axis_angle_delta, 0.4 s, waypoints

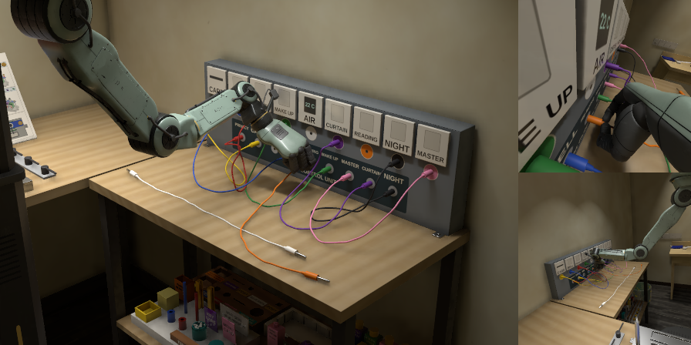R 771 30 856, 40 1 -91, 3 -100 0, 0, tips 22 46 128, 25 66 131, 8 53 80, -13 50 71. Camera -502 -1263 1620, 60 70 -39, 76 -66 0

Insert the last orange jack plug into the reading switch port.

position: -12.6 -2.3 6.1; rotation: 0.00 0.41 0.91 5.3; gripper: 1.3; thumb: 0.0 -1.2 0.2; index: -0.1 1.2 0.0; middle: 0.0 -0.1 1.0; ring: 0.0 -0.2 0.9
